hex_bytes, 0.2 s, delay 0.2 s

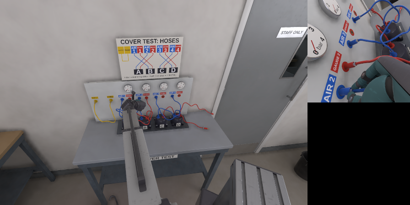R -119 630 912, -28 34 90, 89 44 11, 11, tips 22 38 121, 22 55 121, 4 73 123, -13 74 120, -27 76 108. Base. Head -64 35. Camera 1696, 0 58 82, 100 0 0

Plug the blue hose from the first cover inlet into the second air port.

7FC80C81B800800800AC48147C27F880783D8008008008008008008008008008008037FC801800800
